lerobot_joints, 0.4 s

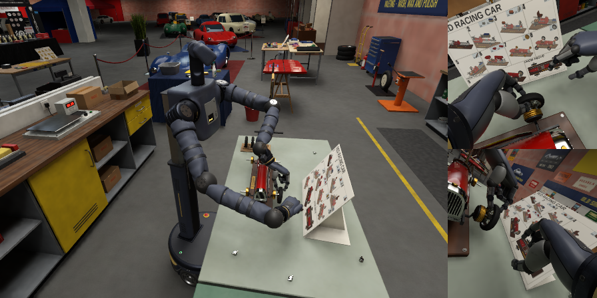R joints 40 29 -21 47 105 -77 -91, 618 -231 89, 15 50 -85, 27 81 53, 35, tips 15 13 124, 14 81 126, 6 43 74, -10 40 66, -22 39 59. L joints 79 2 -110 88 32 -70 129, 544 -117 110, 14 -32 -94, -96 -27 -5, 8, tips 15 -31 124, 15 -63 126, 6 -44 73, -10 -40 65, -22 -39 59. Torso joints 813. Base. Camera 700 -1112 892, -37 79 -49, 91 41 -3
{"right_j1.pos": 39.8, "right_j2.pos": 28.7, "right_j3.pos": -21.0, "right_j4.pos": 47.4, "right_j5.pos": 104.9, "right_j6.pos": -76.5, "right_j7.pos": -90.9, "right_grip.pos": 36, "right_thumb_x.pos": 14.6, "right_thumb_y.pos": 12.6, "right_thumb_z.pos": 124.2, "right_index_x.pos": 14.5, "right_index_y.pos": 80.9, "right_index_z.pos": 125.9, "right_middle_x.pos": 6.4, "right_middle_y.pos": 43.4, "right_middle_z.pos": 74.0, "right_ring_x.pos": -9.8, "right_ring_y.pos": 40.5, "right_ring_z.pos": 66.2, "right_little_x.pos": -21.7, "right_little_y.pos": 39.3, "right_little_z.pos": 59.3, "left_j1.pos": 79.0, "left_j2.pos": 2.4, "left_j3.pos": -109.9, "left_j4.pos": 88.4, "left_j5.pos": 31.7, "left_j6.pos": -70.3, "left_j7.pos": 129.0, "left_grip.pos": 8, "left_thumb_x.pos": 15.2, "left_thumb_y.pos": -30.7, "left_thumb_z.pos": 124.1, "left_index_x.pos": 15.4, "left_index_y.pos": -63.0, "left_index_z.pos": 125.7, "left_middle_x.pos": 6.0, "left_middle_y.pos": -44.0, "left_middle_z.pos": 72.9, "left_ring_x.pos": -9.8, "left_ring_y.pos": -40.3, "left_ring_z.pos": 64.7, "left_little_x.pos": -21.5, "left_little_y.pos": -39.2, "left_little_z.pos": 59.4, "t1.pos": 813.3, "forward.pos": 0.0, "left.pos": 0.0, "turn_left.pos": 0.0}

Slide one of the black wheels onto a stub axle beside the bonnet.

{"right_j1.pos": 39.9, "right_j2.pos": 28.7, "right_j3.pos": -21.0, "right_j4.pos": 47.3, "right_j5.pos": 104.9, "right_j6.pos": -76.6, "right_j7.pos": -91.0, "right_grip.pos": 36, "right_thumb_x.pos": 14.6, "right_thumb_y.pos": 12.7, "right_thumb_z.pos": 124.3, "right_index_x.pos": 14.5, "right_index_y.pos": 81.1, "right_index_z.pos": 125.9, "right_middle_x.pos": 6.4, "right_middle_y.pos": 43.4, "right_middle_z.pos": 74.1, "right_ring_x.pos": -9.9, "right_ring_y.pos": 40.8, "right_ring_z.pos": 65.5, "right_little_x.pos": -21.1, "right_little_y.pos": 39.6, "right_little_z.pos": 58.7, "left_j1.pos": 78.9, "left_j2.pos": 2.4, "left_j3.pos": -109.9, "left_j4.pos": 88.4, "left_j5.pos": 31.7, "left_j6.pos": -70.2, "left_j7.pos": 129.0, "left_grip.pos": 0, "left_thumb_x.pos": 15.2, "left_thumb_y.pos": -32.9, "left_thumb_z.pos": 124.2, "left_index_x.pos": 15.5, "left_index_y.pos": -58.4, "left_index_z.pos": 125.9, "left_middle_x.pos": 6.5, "left_middle_y.pos": -43.8, "left_middle_z.pos": 74.0, "left_ring_x.pos": -9.8, "left_ring_y.pos": -40.3, "left_ring_z.pos": 66.2, "left_little_x.pos": -21.3, "left_little_y.pos": -39.2, "left_little_z.pos": 59.5, "t1.pos": 813.3, "forward.pos": 0.0, "left.pos": 0.0, "turn_left.pos": 0.0}
